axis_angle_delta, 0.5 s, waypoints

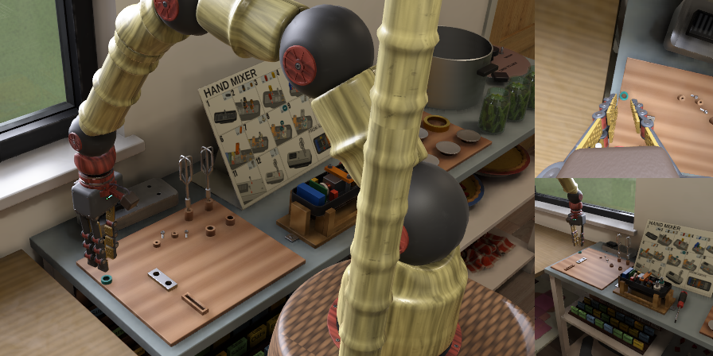R 678 10 82, 0 0 -100, 19 -98 1, 27. Base. Camera -300 695 1038, 53 -64 -55, -75 -66 5

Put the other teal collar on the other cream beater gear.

position: 0.1 -0.1 -5.2; gripper: 3.8
base: 0.0 0.0 0.0
